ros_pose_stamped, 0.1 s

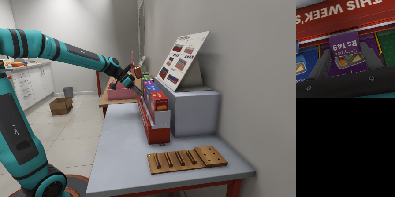R 437 413 143, 68 15 -71, -22 98 0, 59. Camera 563 -544 399, -8 95 -29, 100 7 -2
pose: {position: {x: 0.4365, y: 0.4126, z: 0.1428}, orientation: {x: -0.102, y: 0.920, z: 0.039, w: 0.377}}
gripper: {position: 0.0591}

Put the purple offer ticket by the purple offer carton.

pose: {position: {x: 0.4393, y: 0.4161, z: 0.1390}, orientation: {x: -0.102, y: 0.919, z: 0.041, w: 0.377}}
gripper: {position: 0.0532}
